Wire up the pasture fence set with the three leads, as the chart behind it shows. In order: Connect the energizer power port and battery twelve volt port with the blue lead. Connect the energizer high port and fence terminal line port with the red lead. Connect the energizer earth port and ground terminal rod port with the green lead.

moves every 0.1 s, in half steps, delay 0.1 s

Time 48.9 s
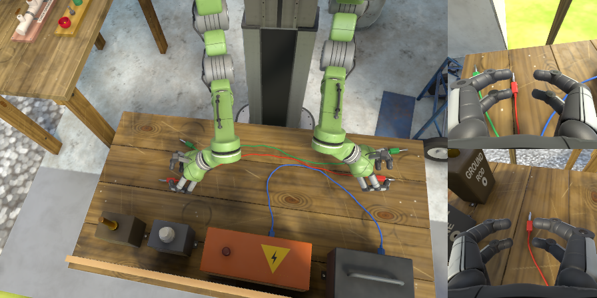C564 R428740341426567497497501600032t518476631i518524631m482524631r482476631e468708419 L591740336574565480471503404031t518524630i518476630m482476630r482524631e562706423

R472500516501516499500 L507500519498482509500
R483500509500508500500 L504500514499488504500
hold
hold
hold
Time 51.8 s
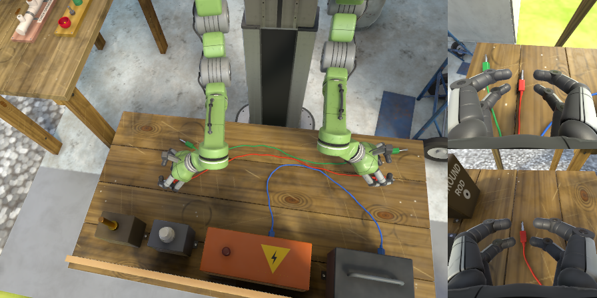C564 R421741344427568507510500600032t518476631i518524631m482518633r482481633e467707417 L593741340572569490486500401031t518523630i518476630m482471646r482530647e562705422

Rm500500504r500501504
Rm500502504r500499504
Rm500503504r500497504
Rm500504504r500496504
Rm500504504r500495504
Rm500504504r500495504
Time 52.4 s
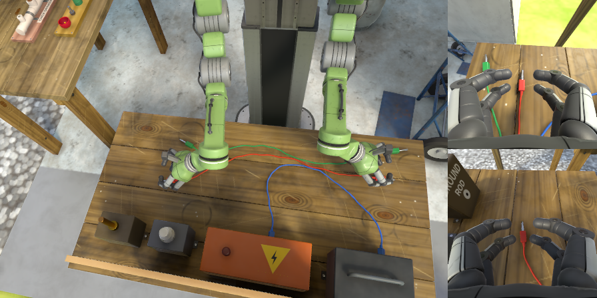C564 R421741344427568507510500600032t518476631i518524631m482521641r482480641e467707417 L593741340572569490486500401031t518523630i518476630m482471647r482530647e562705422

Rm500505504r500495504
Rm500505503r500495503
Rm500505503r500495503
R500502503 L501502501
R500516503500498500500 L503516503500504500500
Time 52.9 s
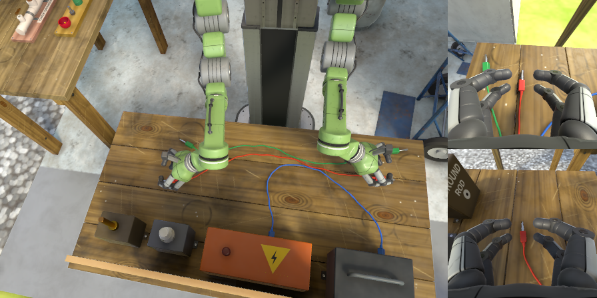C564 R421741344427568507510500600032t518476631i518524631m482529646r482472646e467707417 L593741340572569490486500401031t518523630i518476630m482471647r482530647e562705422

R500534503500494500500 L506534503500506500500
R499546501500492500500 L509546502500506500500
R497550503500494500500 L509550502499506501500
R499538501500496500500 L506538503
R500522503 L501522501
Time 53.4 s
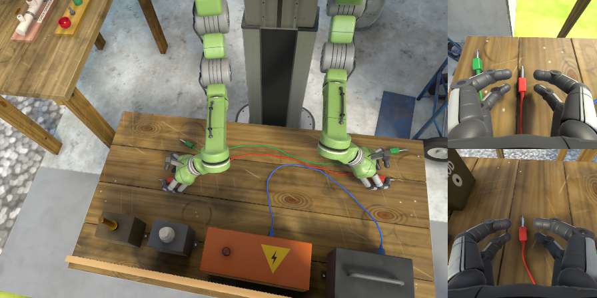C564 R421752344426568504505500600032t518476631i518524631m482530647r482470647e467711419 L594752340571569487482500402031t518523630i518476630m482471647r482530647e562709424

R500510503 L499508501500502500500
hold
L500498503
hold
Lm500510500r500492500
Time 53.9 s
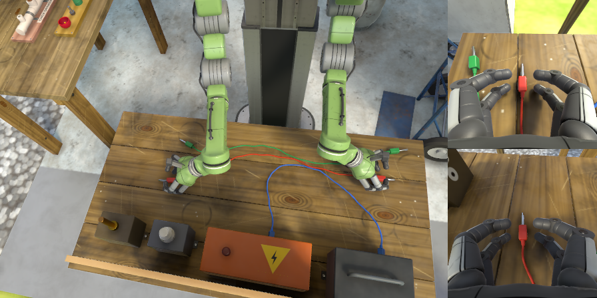C564 R421754344426568503504500600032t518476631i518524631m482530647r482470647e467711419 L594754340571569486481500402031t518523630i518476630m482471647r482530647e563710425

Lm500511500r500489500
Lt500501500m500511500r500489500
Lm500512499r500489499
Lm500512498r500488498
Lm500512498r500488498
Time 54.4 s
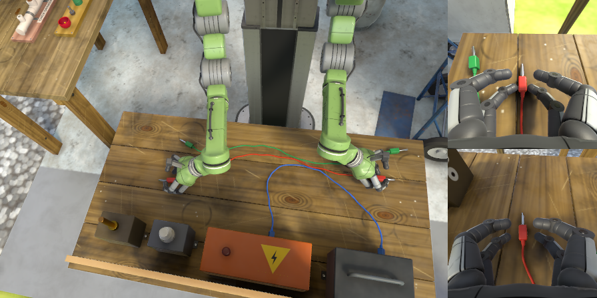C564 R421754344426568503504500600032t518476631i518524631m482530647r482470647e467711419 L594754340571569486481500402032t518524631i518476630m482485646r482516646e563710425

Lm500513497r500488498
Lm500513496r500487497
Lr500486496
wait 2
Rm500490501r500510501 Lm500513495
Rm500489500r500511500
Rm500488500r500512500
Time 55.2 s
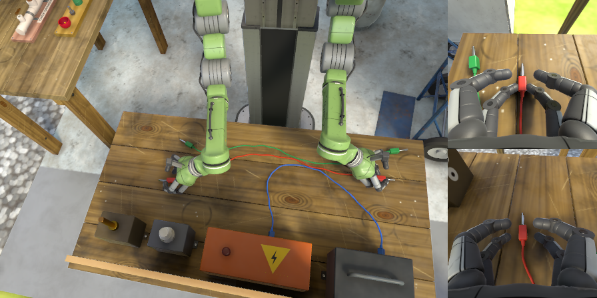C564 R421754344426568503504500600031t518477631i518524631m482528647r482472647e467711419 L594754340571569486481500402032t518524631i518476630m482487648r482514648e563710425

Rm500487498r500513498
Rm500487498r500513498
Rm500488497r500512497
Rm500486496r500514496
Rm500486495r500514495
